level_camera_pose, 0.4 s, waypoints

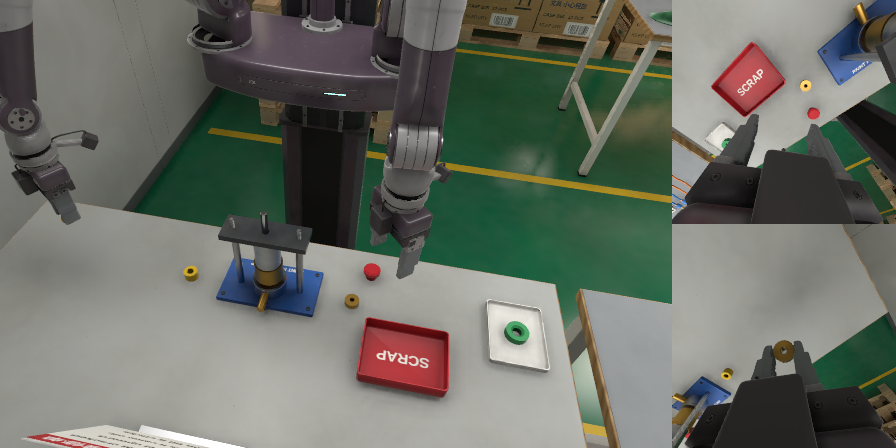R -492 635 634, 1 100 0, -73 0 68, 28. L 122 578 503, 0 100 0, -48 0 88, 70. Base. Camera 1596, 3 71 70, 100 -5 0
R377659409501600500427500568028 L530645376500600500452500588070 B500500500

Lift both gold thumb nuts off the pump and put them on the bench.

R374674408469590468428500569018 L531644376500600500452500588070
